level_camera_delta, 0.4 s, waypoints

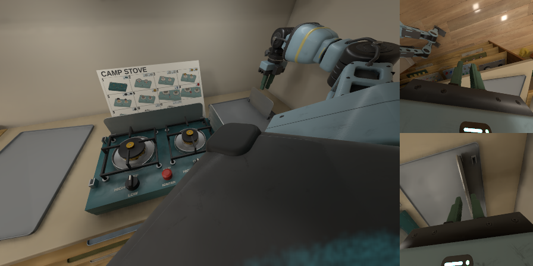R 337 329 651, -1 100 0, 95 1 31, 22. L -416 249 -182, 0 100 0, -97 0 24, 18. Base. Head -54 46. Camera 472, 0 72 69, 100 0 0

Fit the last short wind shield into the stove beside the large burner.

R500561495500500500500 L500500500 B500500500
